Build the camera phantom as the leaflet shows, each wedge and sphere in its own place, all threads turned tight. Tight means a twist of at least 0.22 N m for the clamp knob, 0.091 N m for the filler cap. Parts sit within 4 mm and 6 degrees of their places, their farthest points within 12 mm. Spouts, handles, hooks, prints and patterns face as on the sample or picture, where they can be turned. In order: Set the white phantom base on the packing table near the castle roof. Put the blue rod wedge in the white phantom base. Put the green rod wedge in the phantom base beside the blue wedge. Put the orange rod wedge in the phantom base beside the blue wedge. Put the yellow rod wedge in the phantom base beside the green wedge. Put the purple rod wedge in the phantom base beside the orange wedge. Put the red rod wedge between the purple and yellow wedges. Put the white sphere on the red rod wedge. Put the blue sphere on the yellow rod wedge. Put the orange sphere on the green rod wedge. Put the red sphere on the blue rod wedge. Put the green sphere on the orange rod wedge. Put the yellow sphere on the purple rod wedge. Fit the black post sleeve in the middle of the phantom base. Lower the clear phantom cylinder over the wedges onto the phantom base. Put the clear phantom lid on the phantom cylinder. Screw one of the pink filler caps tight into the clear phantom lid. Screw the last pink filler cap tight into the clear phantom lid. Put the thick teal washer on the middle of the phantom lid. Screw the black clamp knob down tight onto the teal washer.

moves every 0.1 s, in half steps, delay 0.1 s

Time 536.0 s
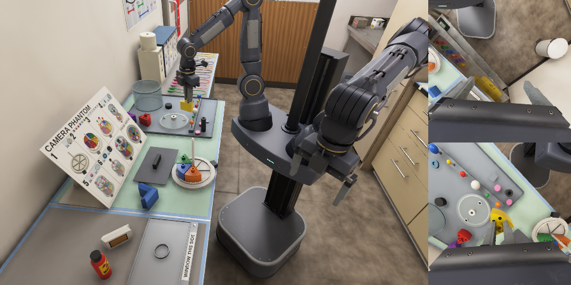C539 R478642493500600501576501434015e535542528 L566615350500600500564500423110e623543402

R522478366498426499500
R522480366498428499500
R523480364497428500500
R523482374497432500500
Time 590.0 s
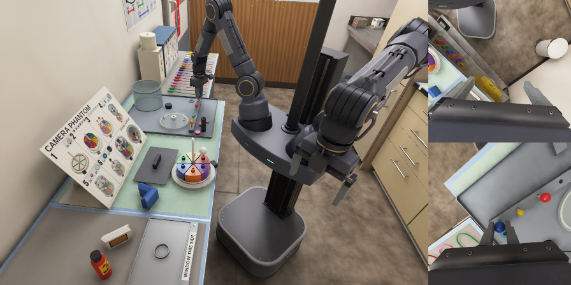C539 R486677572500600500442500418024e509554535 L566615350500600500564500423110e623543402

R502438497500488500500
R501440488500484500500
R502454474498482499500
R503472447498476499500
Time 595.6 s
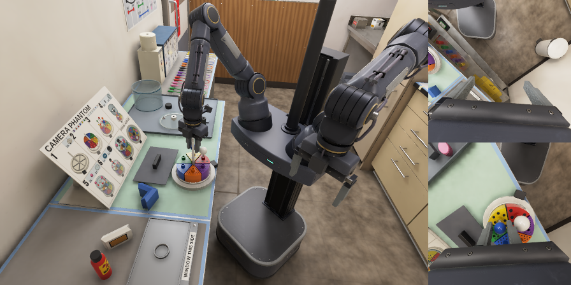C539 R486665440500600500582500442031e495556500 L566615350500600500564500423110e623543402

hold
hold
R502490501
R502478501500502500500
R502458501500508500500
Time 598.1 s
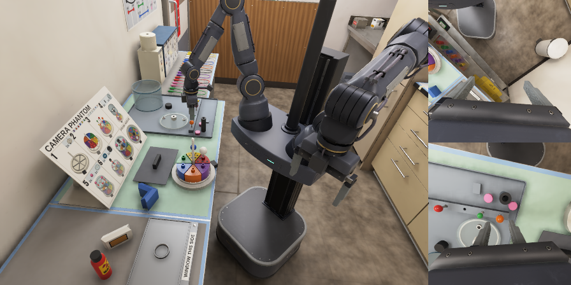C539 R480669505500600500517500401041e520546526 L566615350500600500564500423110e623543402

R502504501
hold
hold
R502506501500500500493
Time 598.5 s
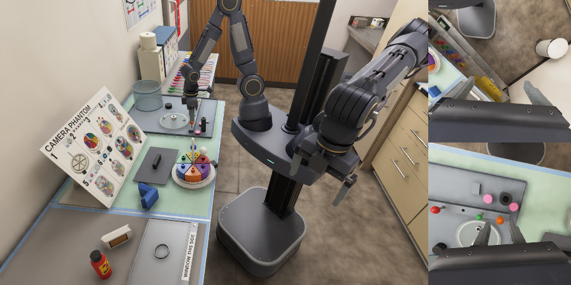C539 R480671505500600500517500401041e518546526 L566615350500600500564500423110e623543402

R502514501
R500526500
R501532498
R503530500
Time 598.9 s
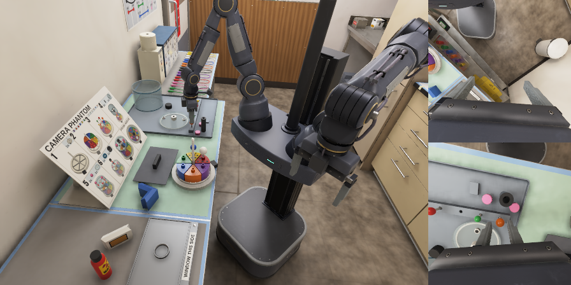C539 R480675505500600500517500401034e514548525 L566615350500600500564500423110e623543402

R502520501499500502500
R502508501
hold
hold
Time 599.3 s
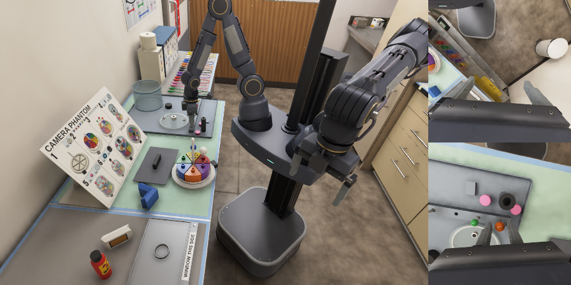C539 R480679505500600500517500401034e509550524 L566615350500600500564500423110e623543402

R502498501500500500467
hold
hold
hold
hold
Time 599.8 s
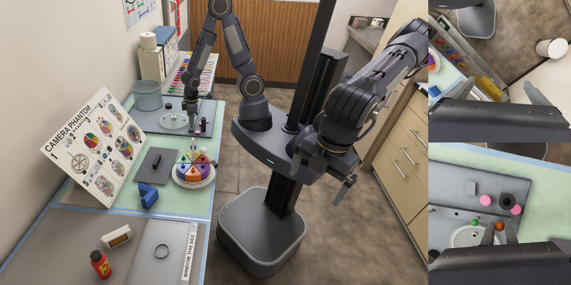C539 R480679505500600500517500401021e509550524 L566615350500600500564500423110e623543402

hold
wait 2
R502490501
R502476501
R502454501
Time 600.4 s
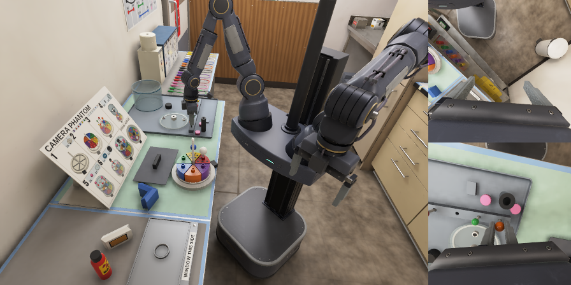C539 R480677505500600500517500401020e510549524 L566615350500600500564500423110e623543402

R501436498
R501440488500502500500
R501452473
R499466449
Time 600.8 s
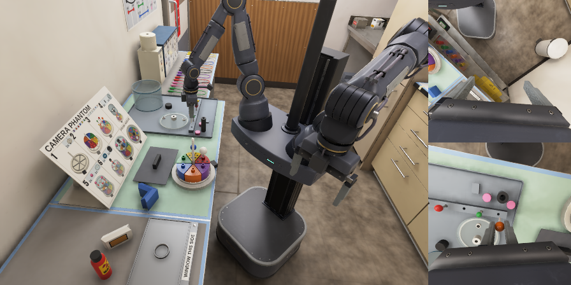C539 R480665503499600500516500401020e522545526 L566615350500600500564500423110e623543402

R499476426500502500500
R498478400
R496476384500502500500
R498474375
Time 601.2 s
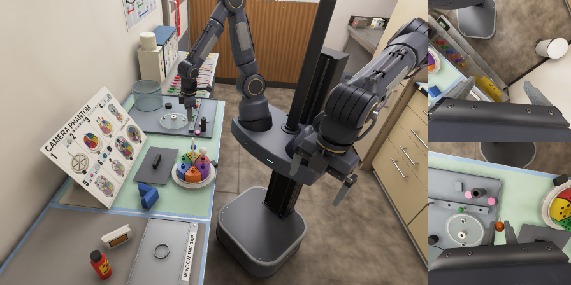C539 R479659485500600501515501401020e520545524 L566615350500600500564500423110e623543402

R498474375497502500500e442516461
R498474375497504500500e441520452
R496474376
R498476385500502500500
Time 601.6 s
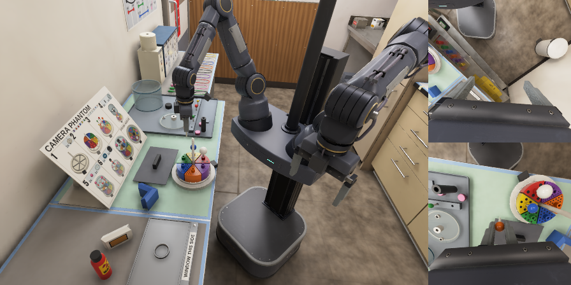C539 R477654457500600500512500401020e507549515 L566615350500600500564500423110e623543402

R498480400500502500500
R499486426497502500500
R500492447497502500500
R500510470
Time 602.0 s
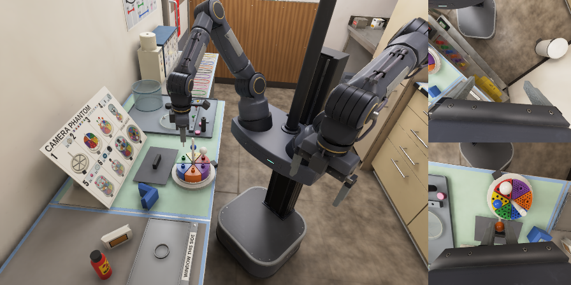C539 R477650436500600500511500401020e499553501 L566615350500600500564500423110e623543402

R501528488
R500530500
R500524503
R500514503
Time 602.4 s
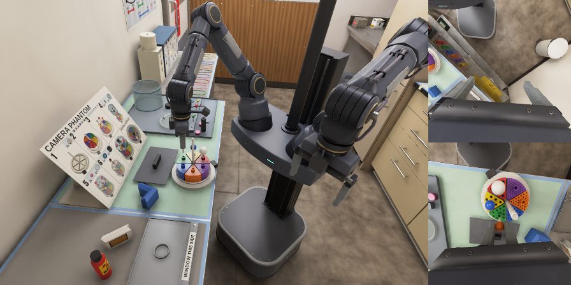C539 R477655434500600500511500401020e497555498 L566615350500600500564500423110e623543402

hold
hold
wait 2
R500508503
R500516503
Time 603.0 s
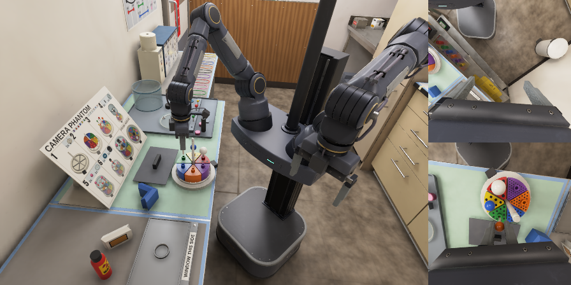C539 R476657434500600500511500401020e496556497 L566615350500600500564500423110e623543402

R500518503
R500516503
R500518503
R502520501
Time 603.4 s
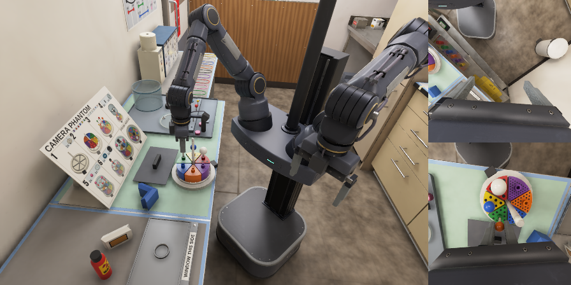C539 R476660434500600500511500401020e495557496 L566615350500600500564500423110e623543402

R502522501
R502520501
R502512501
hold
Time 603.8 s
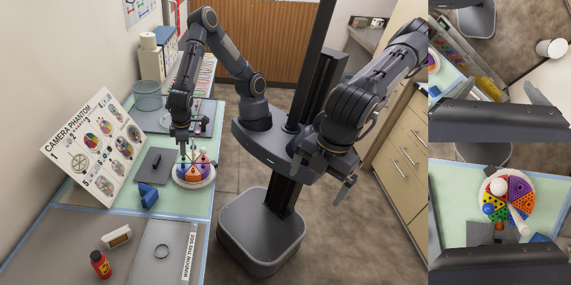C539 R476664434500600500511500401020e493558495 L566615350500600500564500423110e623543402

hold
R502510501500500500510
R502510501500500500507
hold
hold
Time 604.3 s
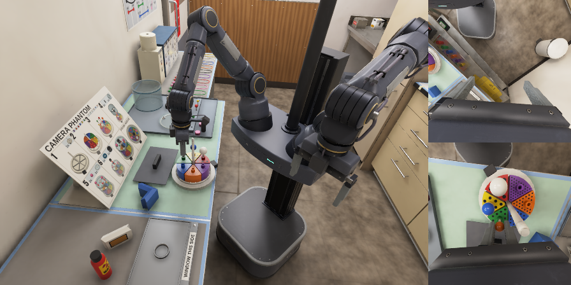C539 R476664434499600500511500401021e493558494 L566616350500600500564500423110e623543402

hold
hold
hold
hold
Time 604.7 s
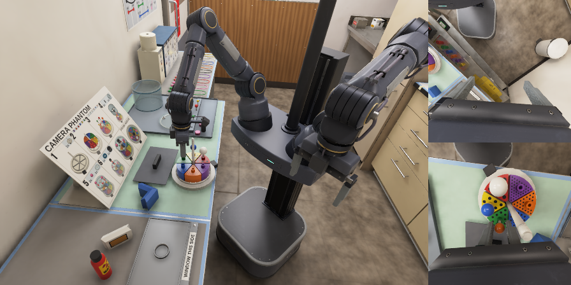C539 R476665434500600500511500401027e493559494 L566615350500600500564500423110e623543402

hold
R500488503
R500474503
R502456501500504500500
R500442503500508500510
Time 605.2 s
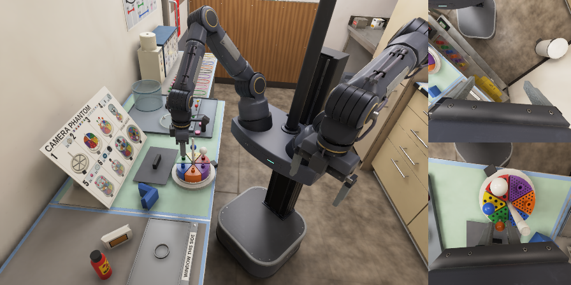C539 R476663435500600500511500401027e494558495 L566615350500600500564500423110e623543402

R502444514500508500500
R504458528500508500500
R505480549500508500500
R505498572500510500500
